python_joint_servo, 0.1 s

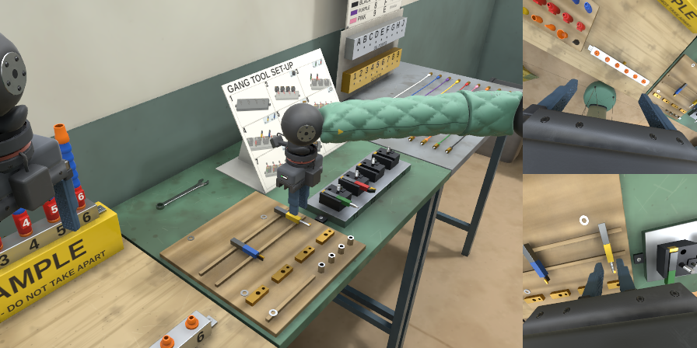R joints 53 84 -56 115 -95 89 48, 613 -561 927, -1 0 -100, -30 -95 0, 24. L joints 107 28 -88 98 -74 98 -109, 743 6 1207, 0 0 -100, 0 -100 0, 110. Torso joints 642. Camera 350 267 1559, 33 -78 -53, -92 -40 0
right.servo_j([0.921, 1.459, -0.972, 2.007, -1.658, 1.555, 0.829])
right.gripper.move(0.024)
left.servo_j([1.876, 0.493, -1.532, 1.712, -1.283, 1.708, -1.896])
left.gripper.move(0.110)
torso.move(0.642)

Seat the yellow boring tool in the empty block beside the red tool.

right.servo_j([0.914, 1.456, -0.999, 2.003, -1.674, 1.525, 0.830])
left.servo_j([1.874, 0.493, -1.533, 1.714, -1.285, 1.706, -1.895])
torso.move(0.644)
